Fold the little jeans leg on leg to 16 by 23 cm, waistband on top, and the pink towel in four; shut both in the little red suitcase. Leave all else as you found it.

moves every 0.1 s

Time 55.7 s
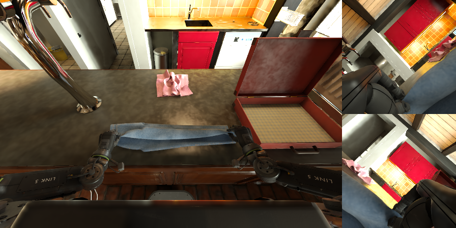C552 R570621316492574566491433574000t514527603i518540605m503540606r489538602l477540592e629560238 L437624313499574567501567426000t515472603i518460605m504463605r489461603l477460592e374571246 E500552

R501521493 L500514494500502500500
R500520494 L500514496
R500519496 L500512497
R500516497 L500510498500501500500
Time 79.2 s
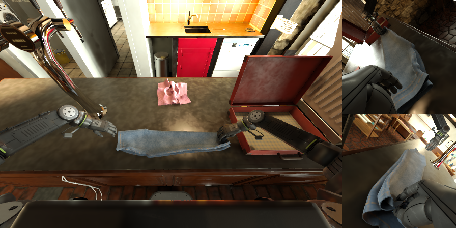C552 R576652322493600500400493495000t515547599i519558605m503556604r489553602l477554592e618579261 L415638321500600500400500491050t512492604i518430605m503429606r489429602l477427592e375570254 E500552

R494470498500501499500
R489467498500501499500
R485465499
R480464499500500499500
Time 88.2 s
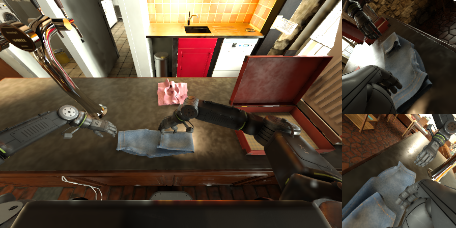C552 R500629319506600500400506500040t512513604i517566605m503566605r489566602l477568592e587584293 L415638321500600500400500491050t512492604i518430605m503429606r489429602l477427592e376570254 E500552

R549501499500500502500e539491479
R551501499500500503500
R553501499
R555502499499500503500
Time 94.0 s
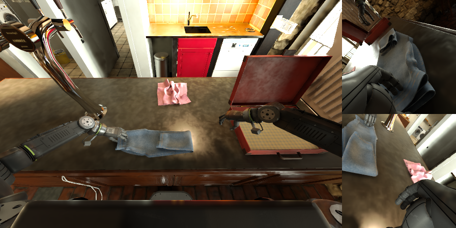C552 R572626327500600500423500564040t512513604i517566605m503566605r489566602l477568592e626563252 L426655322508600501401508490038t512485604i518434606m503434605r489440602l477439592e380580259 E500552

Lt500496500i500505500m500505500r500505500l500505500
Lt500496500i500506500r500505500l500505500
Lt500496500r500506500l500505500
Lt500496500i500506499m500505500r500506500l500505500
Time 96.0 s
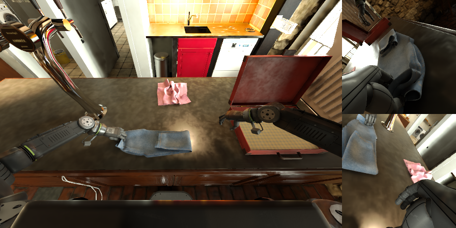C552 R572626327500600500423500564040t512513604i517566605m503566605r489566602l477568592e626563252 L426655322508600501401508490002t514458600i517443604m502443604r490450601l477445591e380580259 E500552

Lt504474482r500502500
hold
Lr500503499l500501500
Lt504474481i499523491m501512496
hold
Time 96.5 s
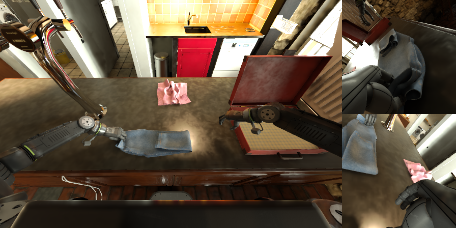C552 R572626327500600500423500564040t512513604i517566605m503566605r489566602l477568592e626563251 L426655322508600501401508490002t515458600i518443605m503443604r490451601l477446592e380580259 E500552

hold
Lm500512496r500502500
hold
hold
Lt502473480l500501500
Lr500502500
hold
hold
Lr499500500
hold
hold
Lr500501500
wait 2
L498499497
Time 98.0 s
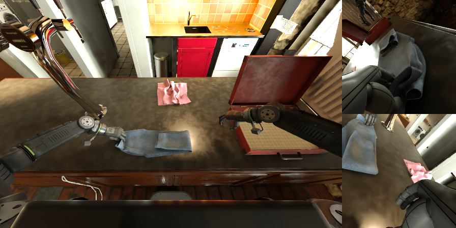C552 R572626327500600500423500564040t512513604i517566605m503566605r489566602l477568592e626563251 L425655322508600501401508489002t517458600i521444605m504444605r489452601l477448592e380580258 E500552

L498493497
L499486498
L501479499500501501500m500512495
L504473499
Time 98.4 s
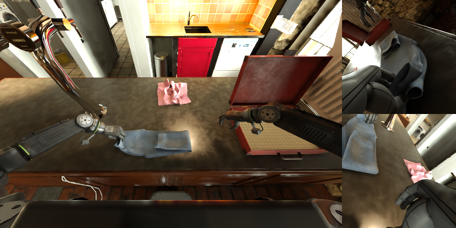C552 R572626327500600500423500564040t512513604i517566605m503566605r489566602l477568592e626563251 L426650321507600501401507490001t518458600i522444605m504445605r489453601l477448592e379578257 E500552

L508469498500501501500
L512466498500501501500
L516464499499502501500
L520464499
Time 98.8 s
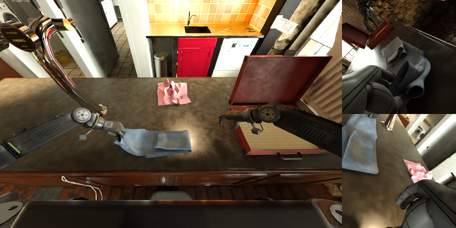C552 R572626327500600500423500564040t512513604i517566605m503566605r489566602l477568592e626563251 L429640321505600501401505491001t518458600i522444605m504446605r489453601l477448592e377574257 E500552

L524465499500502501500
L527467498
R500499499 L531469498500501501500
L534471498499501502500
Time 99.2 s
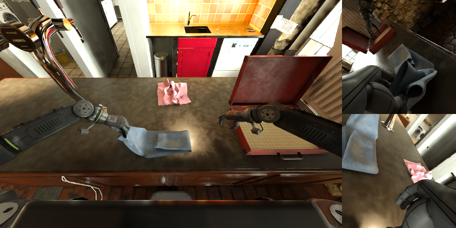C552 R572626327500600500423500564040t512513604i517566605m503566605r489566602l477568592e626563251 L440628321504600500400504493001t518458600i522444605m504446605r489453601l477448592e377571259 E500552

L537474498499502503500
L540477498500502504500e511503524
L542480498500502505500
L544483498500501505500i495523491
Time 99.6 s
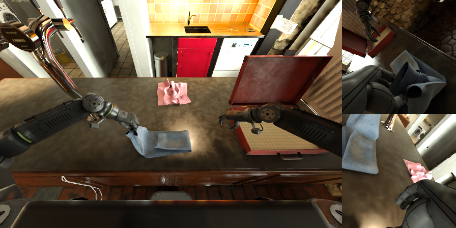C552 R572625327500600500423500564040t512513604i517566605m503566605r489566602l477568592e626563251 L453620320498600500400498495001t518458600i522444605m504446605r489453601l477448592e380572266 E500552

L545486498500501505500
L544489498500501505500
L541492498500501505500
L534496498500501504500
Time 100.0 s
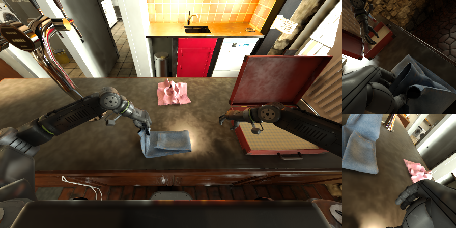C552 R572625327500600500423500564040t512513604i517566605m503566605r489566602l477568592e626563251 L466617320492600500400492496001t518458600i522444605m504446604r489453601l477448592e388576277 E500552

L527497498500501503500
L517499498t501472480
hold
hold
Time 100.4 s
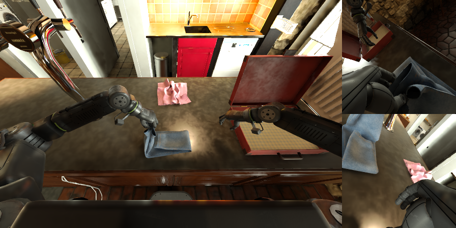C552 R572626327500600500423500564040t512513604i517566605m503566605r489566602l477568592e626563251 L474616320489599500401489497000t518458600i522444605m504446604r489453601l477448592e393577282 E500552

Lm500511496r501502500l500501500
Lt501472479r501502499
Li495524490
Lm500511495
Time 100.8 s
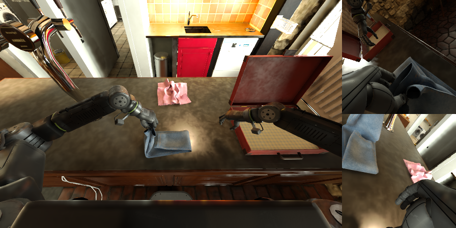C552 R572625327500600500423500564040t512513604i517566605m503566605r489566602l477568592e626563251 L474616320489599500401489497000t518458601i521444605m503447605r490455600l477449592e393577282 E500552

L504500498r500501500
L511500498500501502500e508497511
L521501498500501503500e515494519
L529503499500501504500r500499501e523494525
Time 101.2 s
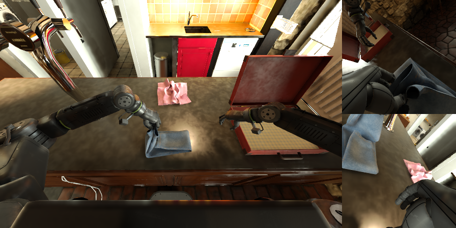C552 R572625327500600500423500564040t512513604i517566605m503566605r489566602l477568592e626563251 L478616320487599500401487498000t517458601i521443605m503447605r490455600l477449592e395576285 E500552

L535506498500501505500e528495527
L539509498500501505500r499498501e533495529
L540512498500502506500r499498500e537497528
L539514498500502505500e539500525
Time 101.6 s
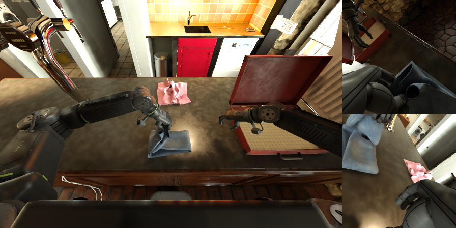C552 R572626327500600500423500564040t512513604i517566605m503566605r489566602l477568592e626563251 L491620319480598499402480499000t517458601i521443605m503447605r490453601l477449592e406575294 E500552

L537517497500502505500e538497523
L534520497501501505500r501502499e537498520
L530523498501501506500r501503499
L527525498501501506500
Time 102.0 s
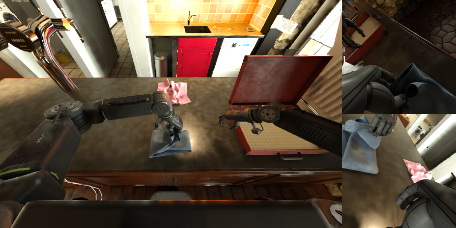C552 R572625327500600500423500564040t512513604i517566605m503566605r489566602l477568592e626563251 L503627319473596500404473501000t517458601i521444605m503447604r490455600l477449592e419574302 E500552

L523526498500501505500
L519526498501501504500
L514525498501501504500r500499501
L510524498501501504500
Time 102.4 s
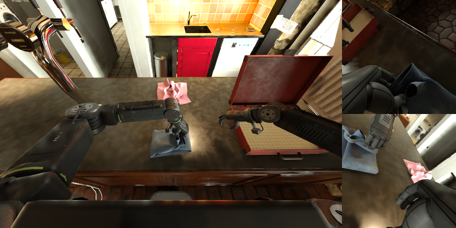C552 R572625327500600500423500564040t512513604i517566605m503566605r489566602l477568592e626563251 L509636319468595500405468502000t517458601i521444605m503447604r490455600l477449592e429578304 E500552

L506522498500501504500
L504519498500501503500r499498500
L502516499500501503500
L501512499
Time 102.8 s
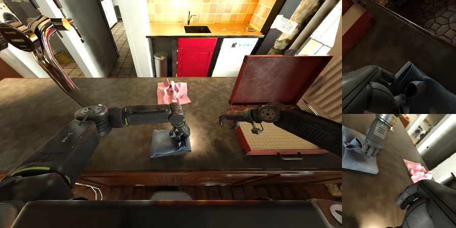C552 R572625327500600500423500564040t512513604i517566605m503566605r489566602l477568592e626563251 L511643319463593500407463503000t517458601i521444605m503447604r489453601l477449592e434581303 E500552

L500508499r500503499
L499504499501500501500
hold
Lr500498501
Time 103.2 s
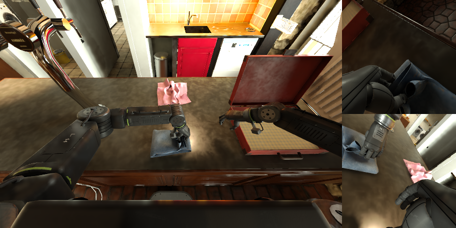C552 R572625327500600500423500564040t512513604i517566605m503566605r489566602l477568592e626563251 L511645319462593501407462503000t517458601i521444605m503447604r490456600l477449592e435582303 E500552

hold
Lr500497501
Lr500499500
Lr500501500
L498499499r500502499
hold
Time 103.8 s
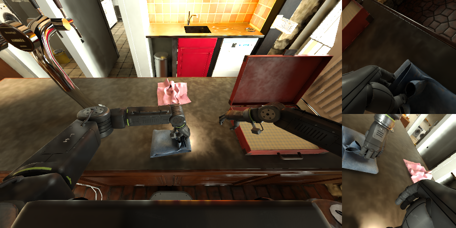C552 R572625327500600500423500564040t512513604i517566605m503566605r489566602l477568592e626563251 L511645319462593501407462503000t517458601i521444605m503447604r490454601l477449592e435582303 E500552

Lr500499500
Lr500500501
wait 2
L499499499500500497500t501476483i496522492m501509496r500499500l500499500
L500499499500500494500t498494496i497511497m501501499r500492501l500494500
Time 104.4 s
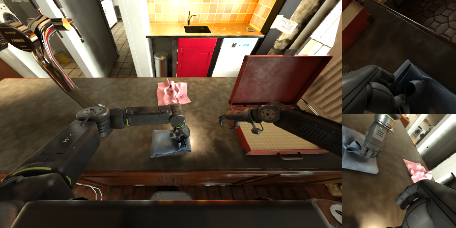C552 R572625327500600500423500564040t512513604i517566605m503566605r489566602l477568592e626563251 L511645319464593501407464503000t516458601i518443605m503447604r490454601l477448592e434582303 E500552

L500499499500500491500t496518503i498498500m501493501r500488501l499489500
L500499499500500491500t496526504i500494500m501490501r500486501l500488500
L500500499500500491500t496528503i499492500m500490500r500488500
L501499499500500491500t498523501m500495500
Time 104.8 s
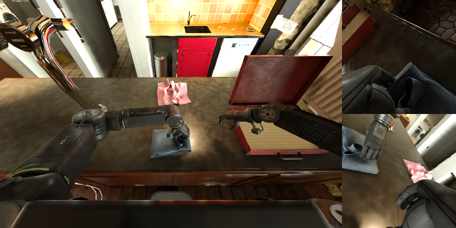C552 R572625327500600500423500564040t512513604i517566605m503566605r489566602l477568592e626563251 L512645319474596501404474503033t512483604i518437605m503437605r489438602l477436592e431584302 E500552

L501499499500500491500t499510500i500498500
L501499499500500491500t501500500r500499500
L500500499500500491500t501495500
L501500499499500491500t501491500i500503500m500501500r500505500l500504500
